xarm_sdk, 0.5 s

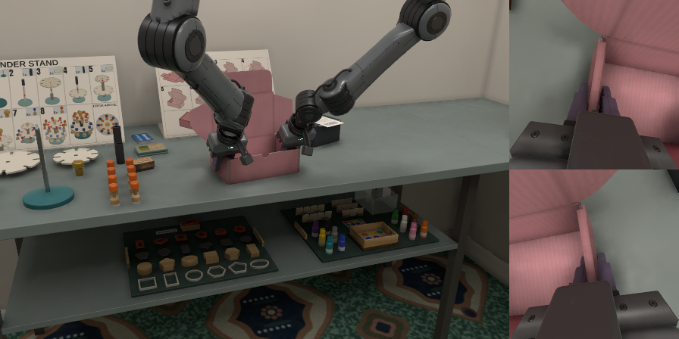R 336 -110 27, 53 -2 -85, -4 -100 0, 13. L 344 95 34, 55 -5 -83, -5 -100 3, 22. Base. Camera -798 576 522, 82 -42 -38, -45 -89 1
right.set_servo_cartesian([335.8, -109.7, 26.9, -180.0, -32.2, -2.2])
right.set_gripper_position(120)
left.set_servo_cartesian([343.7, 95.0, 34.0, 178.1, -33.5, -1.6])
left.set_gripper_position(198)
base.move(0.0, 0.0, 0.0)

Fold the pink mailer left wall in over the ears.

right.set_servo_cartesian([334.6, -109.7, 23.8, -180.0, -33.0, -2.2])
right.set_gripper_position(69)
left.set_servo_cartesian([343.6, 98.3, 28.0, 179.9, -33.2, -1.9])
left.set_gripper_position(85)
base.move(0.2, 0.0, 0.0)
